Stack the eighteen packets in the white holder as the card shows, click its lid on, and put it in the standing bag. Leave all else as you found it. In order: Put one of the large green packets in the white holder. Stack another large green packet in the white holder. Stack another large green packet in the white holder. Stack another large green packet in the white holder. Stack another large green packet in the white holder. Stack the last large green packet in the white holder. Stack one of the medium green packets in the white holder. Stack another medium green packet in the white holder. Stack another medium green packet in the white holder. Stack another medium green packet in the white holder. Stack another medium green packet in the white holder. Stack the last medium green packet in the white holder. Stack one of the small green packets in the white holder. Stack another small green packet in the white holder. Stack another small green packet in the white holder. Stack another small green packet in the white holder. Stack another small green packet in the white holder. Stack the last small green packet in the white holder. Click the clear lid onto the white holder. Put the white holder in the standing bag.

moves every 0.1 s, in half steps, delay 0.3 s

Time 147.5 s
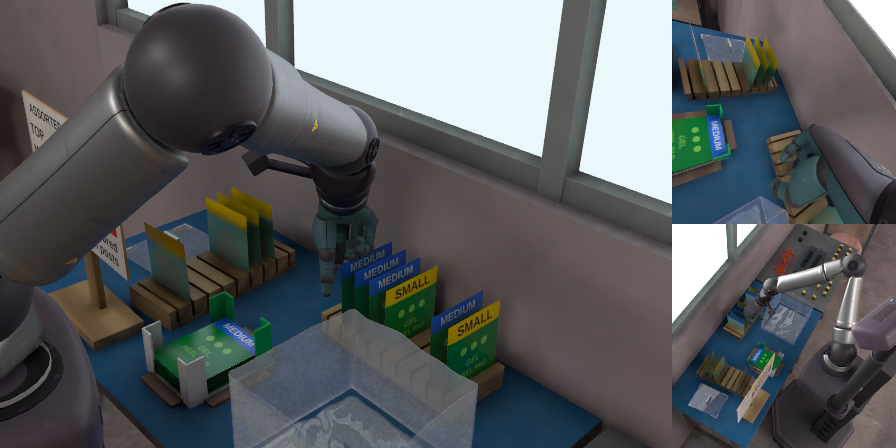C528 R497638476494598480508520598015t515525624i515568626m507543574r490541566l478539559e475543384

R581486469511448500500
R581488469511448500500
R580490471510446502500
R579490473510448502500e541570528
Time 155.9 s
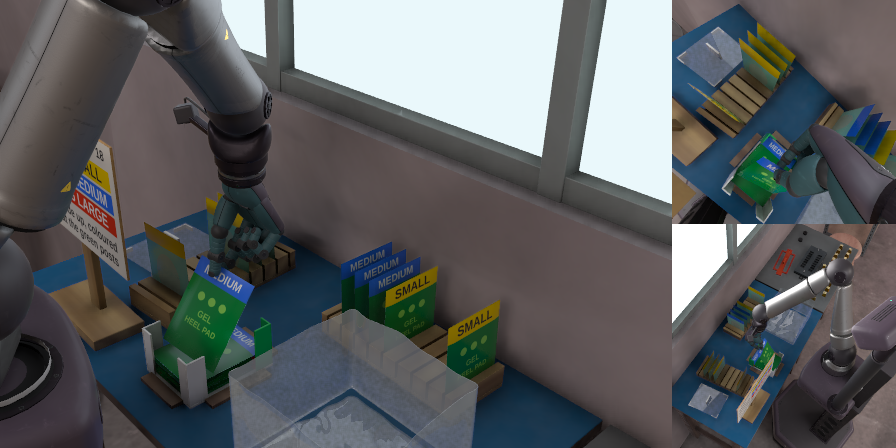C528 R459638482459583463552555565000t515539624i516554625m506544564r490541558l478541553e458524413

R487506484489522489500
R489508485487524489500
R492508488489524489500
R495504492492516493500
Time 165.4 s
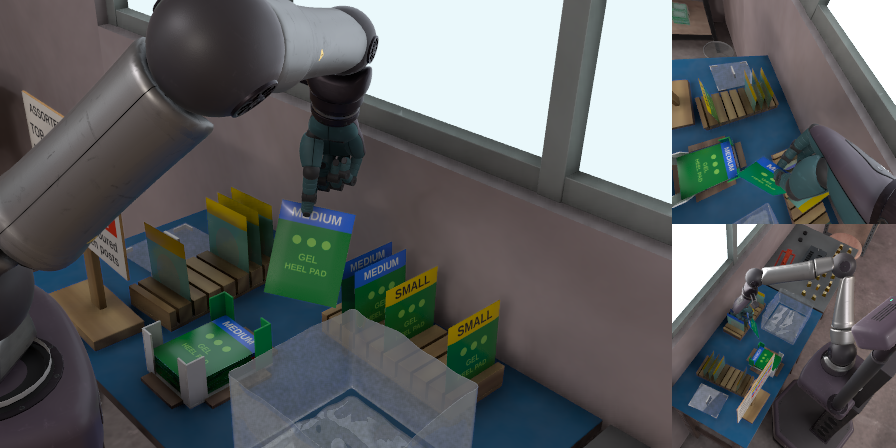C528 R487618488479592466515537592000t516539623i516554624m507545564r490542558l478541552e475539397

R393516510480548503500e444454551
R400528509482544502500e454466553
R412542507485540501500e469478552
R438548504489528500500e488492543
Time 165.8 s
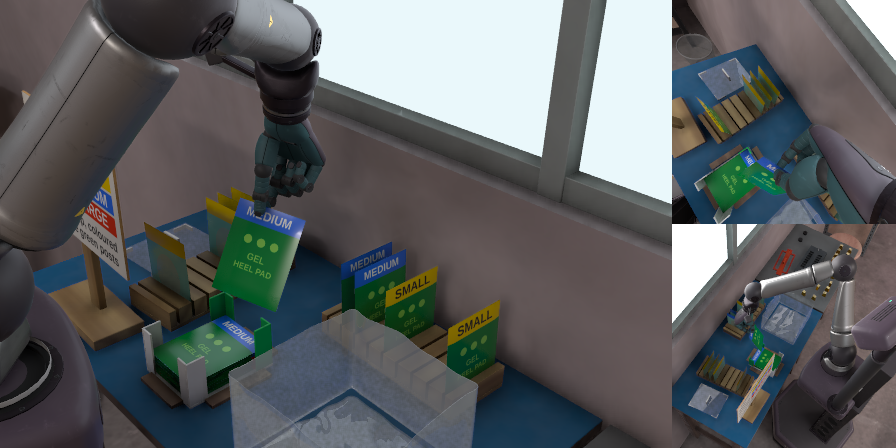C528 R472619490468587463537548580000t516539623i516554624m507545564r490542558l478541552e466530404

R463546501e502502533
R485532499497506501500e505506519
R494516498e505504508
hold
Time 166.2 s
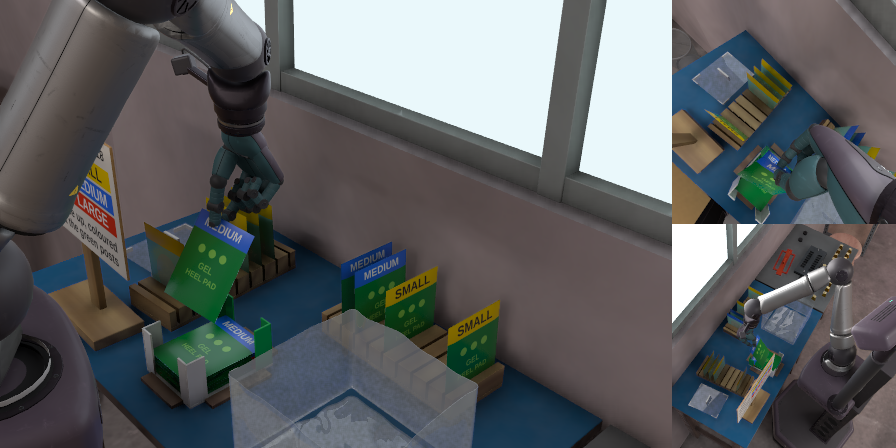C528 R459626492460584463551554567000t516539623i516554624m507545564r490542558l478541552e460526412

hold
hold
R506506490504498501500
R512514479505496504500
R521528463
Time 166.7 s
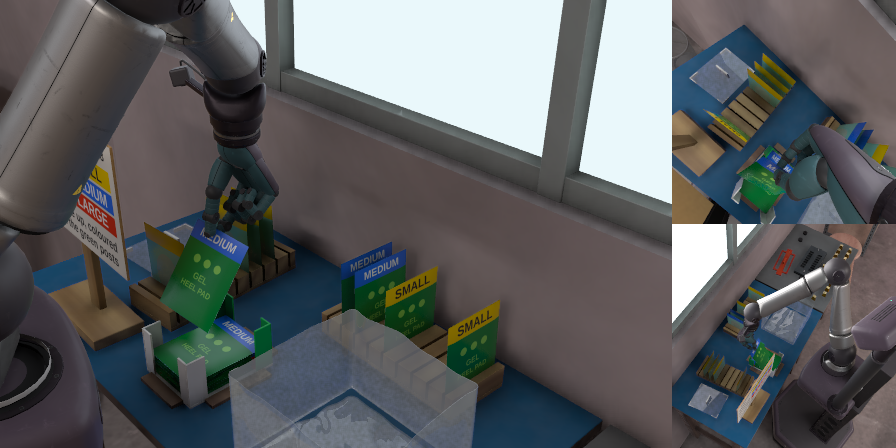C528 R457629492459583463552555565000t516539623i516554624m507545564r490542558l478541552e461526414

R524538454503496503500
R516538457
R505532464
R495520474
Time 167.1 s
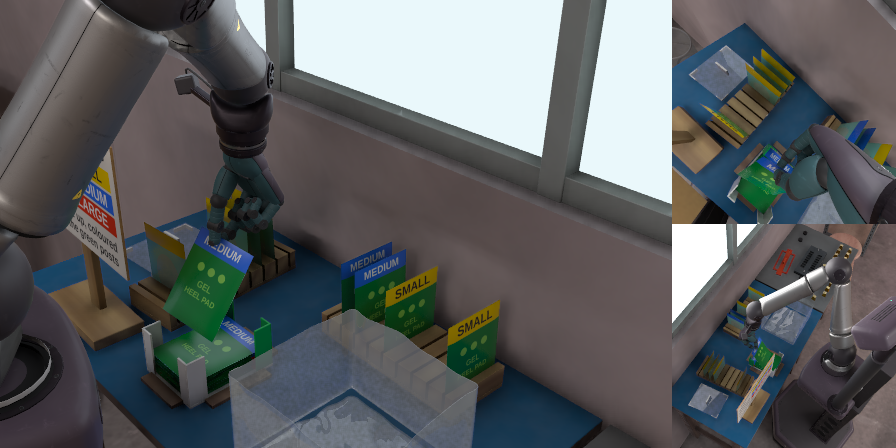C528 R460631489458583464550554567000t516539623i516554624m507545564r490542558l478541552e462527412

R486512480
R479504483
R473502486
R473500487499504497500
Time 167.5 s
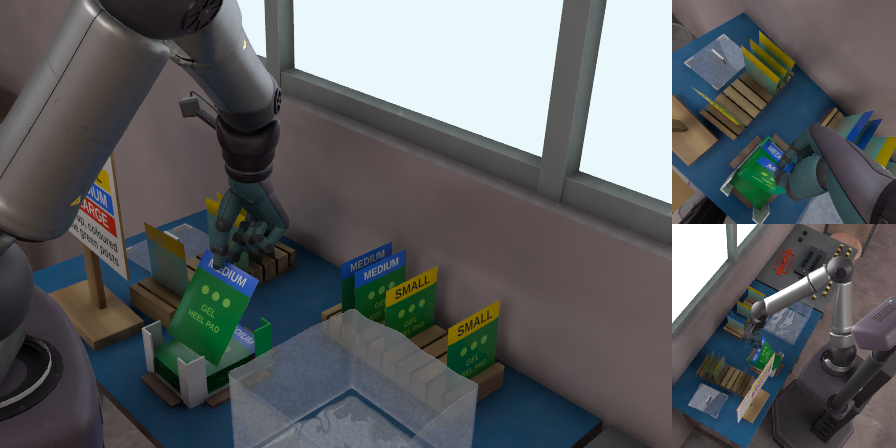C528 R461636483458583464549554568000t516539623i516554624m507545564r490542558l478541552e464528409

R477502487497508497500t500503499
R482504485492514493500
R487506484489522489500e471482521
R491508486487524489500
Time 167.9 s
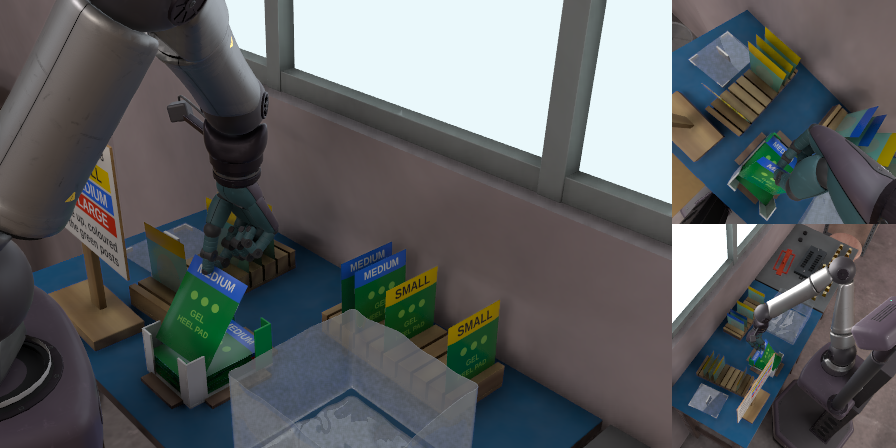C528 R457637481458583464550554568000t516539623i516554624m507545564r490542558l478541552e461526409

R492508488487524489500
hold
hold
R499500497499504497500
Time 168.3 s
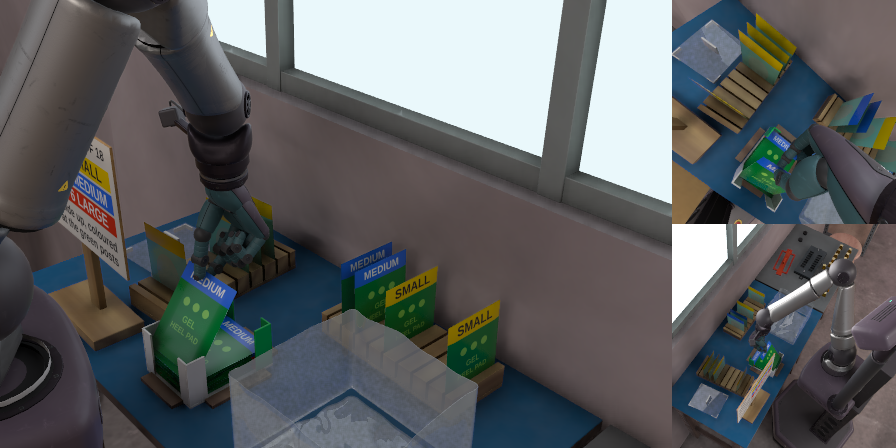C528 R455638479459583464560555558000t515539623i516554624m507545564r490542558l478541552e457524411

hold
R499498497
hold
R499500497t500502499
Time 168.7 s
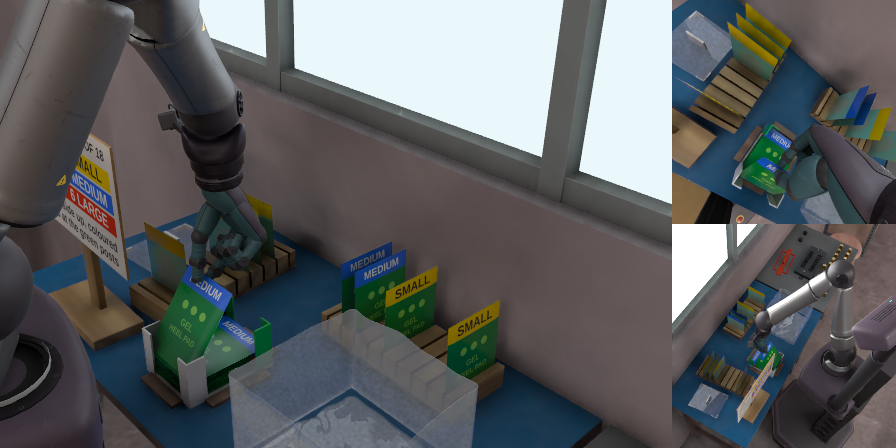C528 R455639479459583463564555554000t515539623i516554624m507545564r490542558l478541552e455522414

R499506497503500499500t500501500i500499500
R499514497503498497500t500499500i500501500
R505522504507498494500t500497500i500503500
R514530509510496491500t500495500i499505500
R518536515512496490500t500490501i499511501m500500502r500498503l500499503
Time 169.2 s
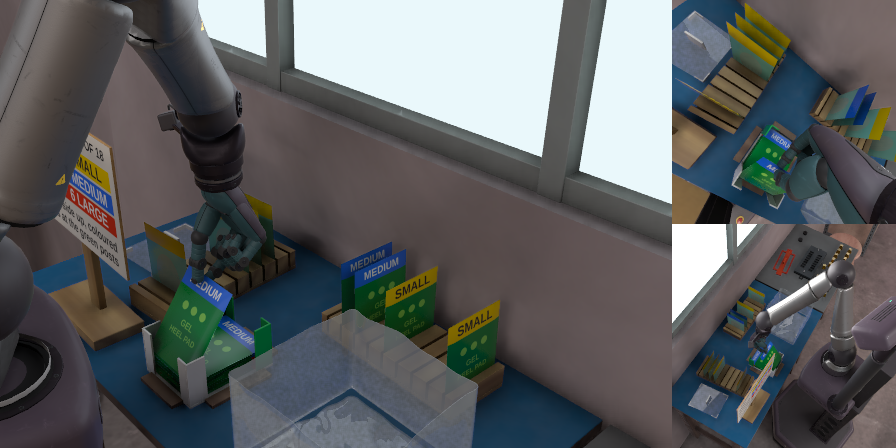C528 R455639479459584464565554554000t515538623i516554625m507545564r490542558l478541552e454522414

R521542519513498488500i499510501m500497504r501497504
R521548519513498488500t500494501i499507501m500497505r500499506
R520554516511498487500t500497500m500498504l500500502
R515556510511498487500t500498500i500502500r500501503
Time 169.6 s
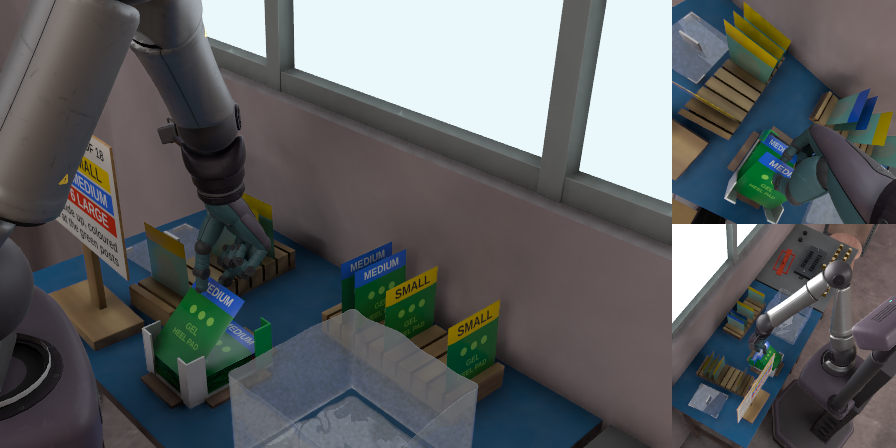C528 R457644481464587467566549557007t515531624i516562625m507544566r490541559l478540554e456523416

R510554508511498489500i500501500m500500502r500500502l500500502e504512546
R505548504511498489500m500500502r500500502e497510546
R503540503510498491500l501500502
R505528504m500501502
